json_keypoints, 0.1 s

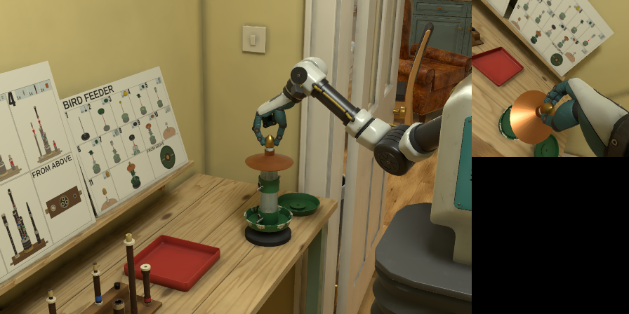R 576 -427 1056, 0 0 -100, 98 18 0, 19, tips 16 29 124, 24 63 125, 7 63 125, -10 41 57, -22 42 51. Base. Camera -52 1034 1623, 42 -83 -36, -89 -45 0
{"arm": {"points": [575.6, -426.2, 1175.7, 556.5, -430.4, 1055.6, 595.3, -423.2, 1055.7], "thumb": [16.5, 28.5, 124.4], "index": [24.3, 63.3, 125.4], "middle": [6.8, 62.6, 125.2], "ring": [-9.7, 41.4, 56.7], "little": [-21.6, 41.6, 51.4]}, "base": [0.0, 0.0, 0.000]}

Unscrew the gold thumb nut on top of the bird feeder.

{"arm": {"points": [576.6, -427.7, 1176.7, 566.2, -434.4, 1056.7, 586.6, -419.9, 1056.7], "thumb": [15.4, 46.2, 118.5], "index": [22.9, 55.4, 123.1], "middle": [6.4, 55.0, 122.1], "ring": [-10.0, 42.7, 56.1], "little": [-21.2, 41.4, 51.4]}, "base": [-0.1, -0.1, 0.000]}
